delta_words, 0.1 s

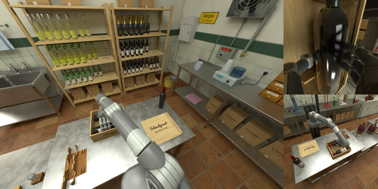R -330 805 486, 21 72 -66, 26 -69 -68, 69, tips 0 -50 176, 30 43 178, 0 43 178, -30 43 178. Base. Camera 892, 0 64 77, 100 0 0

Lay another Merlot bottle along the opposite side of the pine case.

R right 1 down 12 near 2 tipaway 0 close 15t500533493i500487497m500487497r500487497 B500500500
